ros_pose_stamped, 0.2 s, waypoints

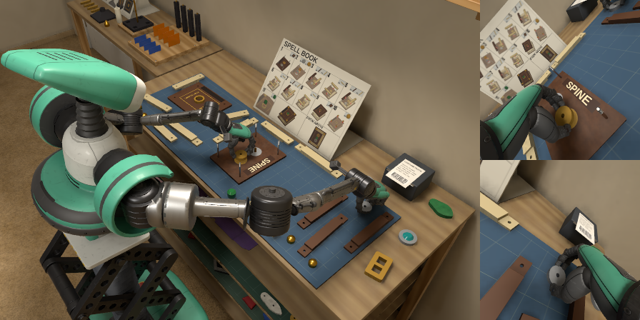R 675 -430 25, 0 0 -100, 100 0 0, 36, tips 15 22 124, 24 72 125, 6 72 125, -10 43 56, -22 42 51. L 508 -11 50, -1 1 -100, -97 26 1, 36, tips 16 -20 124, 24 -71 125, 6 -71 125, -10 -43 56, -22 -42 51. Base. Camera -193 -859 1081, 46 56 -70, 77 -63 0
right_pose: {position: {x: 0.6749, y: -0.4302, z: 0.0254}, orientation: {x: -0.707, y: -0.707, z: -0.001, w: 0.000}}
right_gripper: {position: 0.0355}
right_thumb: {thumb_x: 0.0152, thumb_y: 0.0216, thumb_z: 0.1240}
right_index: {index_x: 0.0240, index_y: 0.0722, index_z: 0.1252}
right_middle: {middle_x: 0.0060, middle_y: 0.0721, middle_z: 0.1252}
right_ring: {ring_x: -0.0101, ring_y: 0.0431, ring_z: 0.0557}
right_little: {little_x: -0.0220, little_y: 0.0421, little_z: 0.0507}
left_pose: {position: {x: 0.5085, y: -0.0105, z: 0.0497}, orientation: {x: 0.608, y: -0.794, z: -0.004, w: 0.001}}
left_gripper: {position: 0.0362}
left_thumb: {thumb_x: 0.0161, thumb_y: -0.0202, thumb_z: 0.1245}
left_index: {index_x: 0.0242, index_y: -0.0715, index_z: 0.1254}
left_middle: {middle_x: 0.0064, middle_y: -0.0714, middle_z: 0.1250}
left_ring: {ring_x: -0.0102, ring_y: -0.0428, ring_z: 0.0560}
left_little: {little_x: -0.0219, little_y: -0.0419, little_z: 0.0505}
base: {forward: 0.0000, left: 0.0000, turn_left: 0.000}

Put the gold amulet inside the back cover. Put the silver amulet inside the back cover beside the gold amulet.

right_pose: {position: {x: 0.6749, y: -0.4301, z: 0.0253}, orientation: {x: -0.707, y: -0.707, z: -0.001, w: 0.000}}
right_gripper: {position: 0.0210}
right_thumb: {thumb_x: 0.0158, thumb_y: 0.0323, thumb_z: 0.1220}
right_index: {index_x: 0.0235, index_y: 0.0675, index_z: 0.1243}
right_middle: {middle_x: 0.0060, middle_y: 0.0660, middle_z: 0.1234}
right_ring: {ring_x: -0.0104, ring_y: 0.0425, ring_z: 0.0560}
right_little: {little_x: -0.0217, little_y: 0.0421, little_z: 0.0506}
left_pose: {position: {x: 0.5079, y: -0.0100, z: 0.0473}, orientation: {x: 0.608, y: -0.794, z: -0.004, w: 0.001}}
left_gripper: {position: 0.0215}
left_thumb: {thumb_x: 0.0172, thumb_y: -0.0323, thumb_z: 0.1224}
left_index: {index_x: 0.0235, index_y: -0.0651, index_z: 0.1243}
left_middle: {middle_x: 0.0062, middle_y: -0.0662, middle_z: 0.1238}
left_ring: {ring_x: -0.0106, ring_y: -0.0424, ring_z: 0.0557}
left_little: {little_x: -0.0213, little_y: -0.0414, little_z: 0.0513}
base: {forward: 0.0001, left: 0.0001, turn_left: 0.000}
